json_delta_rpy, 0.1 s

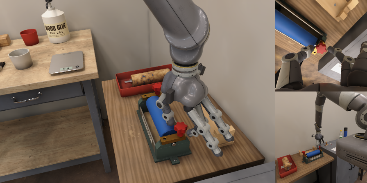R 609 -87 124, 0 0 -100, 49 -87 0, 44, tips 0 -35 175, 30 124 158, 0 32 178, -30 124 158. Base. Camera 389 -478 564, 21 79 -58, 95 -30 -7

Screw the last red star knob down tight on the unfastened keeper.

{"arm": {"position": {"x": -0.2, "y": 0.0, "z": -0.8}, "rotation": {"roll": 0.3, "pitch": 0.1, "yaw": 12.5}, "ring": {"ring_x": 0.0, "ring_y": 1.1, "ring_z": -1.2}}}
